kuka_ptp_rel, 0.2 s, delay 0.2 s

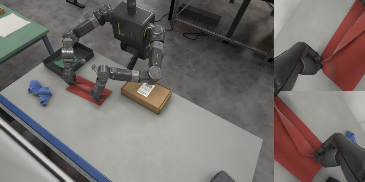R joints 75 25 -58 84 57 -91 29, 570 -105 889, -25 -9 -97, 91 32 -26, 0, tips 15 40 124, 21 51 126, 4 49 125, -13 47 122, -27 49 109. L joints 80 29 -66 85 63 -86 33, 569 117 890, -25 8 -97, -92 29 26, 0, tips 14 -46 123, 23 -51 126, 3 -44 124, -13 -47 122, -28 -49 110. Torso joints 231. Base. Camera 1019 671 1883, -51 -31 -80, -55 83 3

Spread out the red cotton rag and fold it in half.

R: PTP_REL {A1 0.04, A2 -0.80, A3 -0.13, A4 0.26, A5 -2.43, A6 -2.57, A7 7.20}
L: PTP_REL {A1 -0.11, A2 0.04, A3 0.02, A4 -0.09, A5 0.13, A6 0.24, A7 -0.72}
